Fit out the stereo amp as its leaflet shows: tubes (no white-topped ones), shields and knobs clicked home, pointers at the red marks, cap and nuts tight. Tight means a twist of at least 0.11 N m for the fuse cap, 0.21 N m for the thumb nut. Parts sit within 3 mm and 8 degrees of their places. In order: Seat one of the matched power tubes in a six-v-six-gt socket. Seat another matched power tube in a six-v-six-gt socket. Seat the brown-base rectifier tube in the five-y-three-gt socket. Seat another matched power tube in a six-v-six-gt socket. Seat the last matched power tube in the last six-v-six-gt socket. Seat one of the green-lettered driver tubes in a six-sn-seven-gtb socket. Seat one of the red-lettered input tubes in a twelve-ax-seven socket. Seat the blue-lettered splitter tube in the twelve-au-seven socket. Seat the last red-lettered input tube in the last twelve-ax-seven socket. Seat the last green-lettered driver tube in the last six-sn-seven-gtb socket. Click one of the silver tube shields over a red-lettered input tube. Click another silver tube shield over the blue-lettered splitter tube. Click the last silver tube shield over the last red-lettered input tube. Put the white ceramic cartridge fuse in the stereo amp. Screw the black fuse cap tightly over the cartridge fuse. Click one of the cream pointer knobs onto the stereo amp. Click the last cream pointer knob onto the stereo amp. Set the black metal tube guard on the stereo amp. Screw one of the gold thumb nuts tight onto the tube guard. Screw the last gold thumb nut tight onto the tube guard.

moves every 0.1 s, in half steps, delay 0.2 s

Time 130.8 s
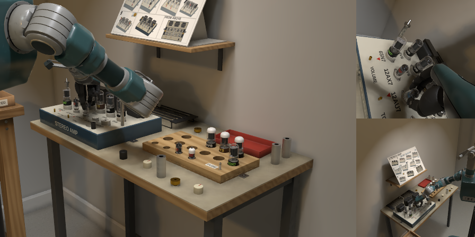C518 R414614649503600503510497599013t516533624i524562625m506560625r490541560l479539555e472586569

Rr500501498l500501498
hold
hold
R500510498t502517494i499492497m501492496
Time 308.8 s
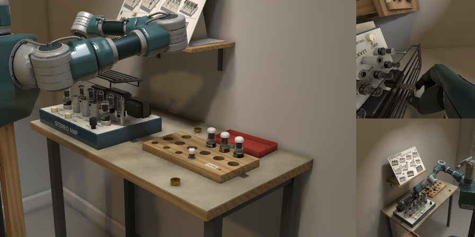C518 R423578655542574553425496566000t517537624i516559626m506545562r490542557l480538554e492540572

R493512493e500508502
R500508500e502506498
Re500500498
hold
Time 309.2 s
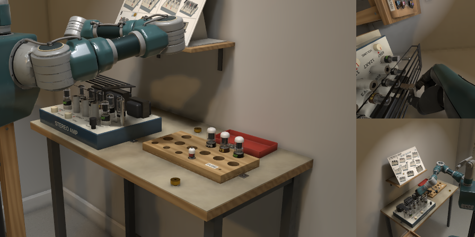C518 R418583652541576551425496566000t517537624i516559626m506545562r490542557l480538554e491542574

hold
hold
R498510498504498494500
R498522496507498491500
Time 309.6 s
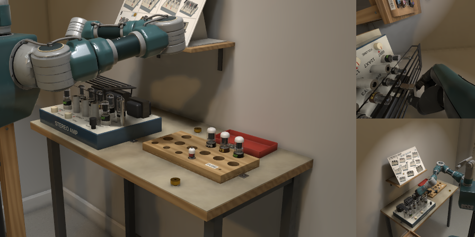C518 R418583652541576551425496566000t517537624i516559626m506545562r490542557l480538554e491542574

R498526496507498491500
R496522498507496493500
R496514498504498494500
hold
